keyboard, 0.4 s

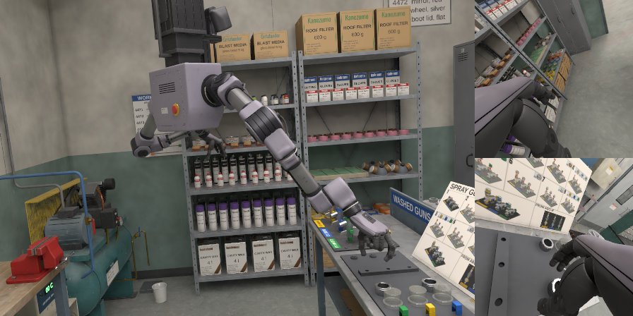R 391 480 1142, 0 100 1, 81 1 -59, 56, tips 15 11 124, 24 82 126, 5 82 125, -11 40 66, -27 38 60. L -138 260 2146, 0 100 0, -76 0 -65, 96, tips 15 12 123, 26 -105 124, 5 -106 125, -16 -106 122, -40 -102 103. Base. Camera 583, -1 13 99, 100 8 0

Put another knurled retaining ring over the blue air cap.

R> a1 f26 s61 e3
